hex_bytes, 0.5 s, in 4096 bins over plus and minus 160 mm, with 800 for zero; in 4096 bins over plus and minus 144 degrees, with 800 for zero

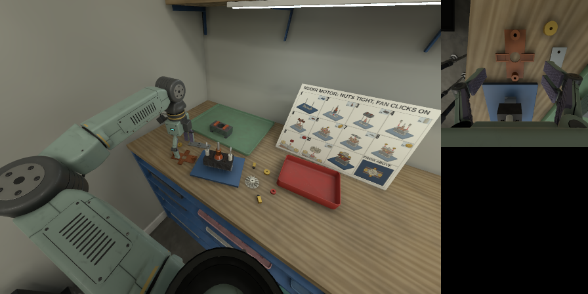R -157 420 465, 0 100 0, 29 0 96, 99. Base. Head 3 42. Camera 1349, 0 67 74, 100 0 0

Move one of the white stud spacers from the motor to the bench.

47D7A544B8008008002DD800800800800800
